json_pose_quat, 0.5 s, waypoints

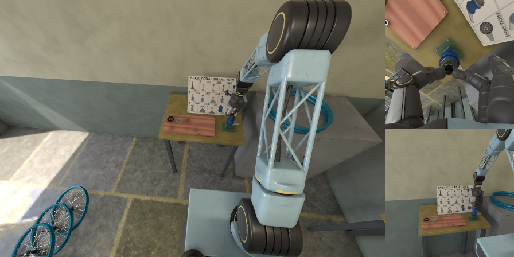R 715 -14 139, 0 1 -100, 70 -71 0, 11, tips 0 -20 158, 30 95 176, 0 15 160, -30 95 176. Camera 14 210 867, 61 5 -79, 8 -100 0
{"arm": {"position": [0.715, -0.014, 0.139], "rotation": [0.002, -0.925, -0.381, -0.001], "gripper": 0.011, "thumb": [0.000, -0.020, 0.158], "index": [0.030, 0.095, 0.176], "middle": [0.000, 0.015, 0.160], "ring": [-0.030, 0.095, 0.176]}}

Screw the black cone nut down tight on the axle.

{"arm": {"position": [0.714, -0.015, 0.137], "rotation": [0.004, -0.990, 0.140, -0.003], "gripper": 0.000, "thumb": [0.000, -0.015, 0.156], "index": [0.030, 0.095, 0.177], "middle": [0.000, 0.007, 0.156]}}
